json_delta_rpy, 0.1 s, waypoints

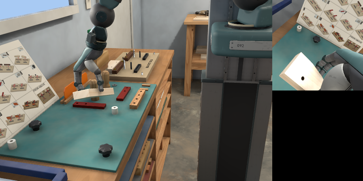R 236 -493 957, 21 34 -92, -12 -92 -37, 47, tips 15 15 124, 24 77 125, 6 75 125. Base. Camera 960 -156 1284, -89 -23 -39, -24 97 -3

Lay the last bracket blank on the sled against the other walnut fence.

{"arm": {"position": {"x": 2.2, "y": -6.7, "z": -1.8}, "rotation": {"roll": -6.6, "pitch": 4.1, "yaw": 15.1}, "grip": 0.34, "thumb": {"thumb_x": 1.9, "thumb_y": 26.9, "thumb_z": -6.0}, "index": {"index_x": -1.4, "index_y": -14.4, "index_z": -2.8}, "middle": {"middle_x": 0.0, "middle_y": -14.4, "middle_z": -4.0}}, "base": {"forward": -0.1, "left": 0.0, "turn_left": 0.0}}
